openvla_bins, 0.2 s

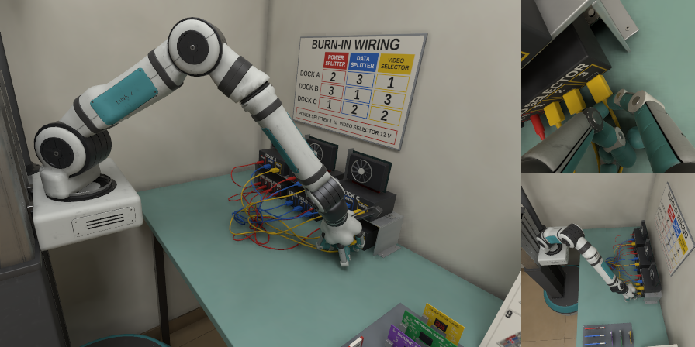R 252 205 845, 42 64 65, -69 69 -23, 39, tips 0 28 99, 8 1 145, 16 22 108, -16 22 108, -8 1 147. Base. Camera 1305, 6 -93 -36

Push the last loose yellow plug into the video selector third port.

128 128 128 128 128 128 62 128 128 128 128 128 128 128 128 128 128 128 128 128 128 128 128 128 128
